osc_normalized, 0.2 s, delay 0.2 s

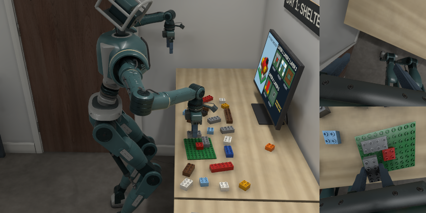R 328 -377 59, 0 -1 -100, -8 -100 1, 31. L 332 398 202, 1 0 -100, 0 -100 0, 110. Base. Camera 3 -1720 934, 11 87 -47, 99 -13 -1

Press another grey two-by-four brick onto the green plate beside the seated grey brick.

[0.009, -0.002, -0.055, 0.000, 0.000, 0.000, 1.00, 0.000, 0.000, 0.000, 0.000, 0.000, 0.000, -1.00, 0.000, 0.000, 0.000]
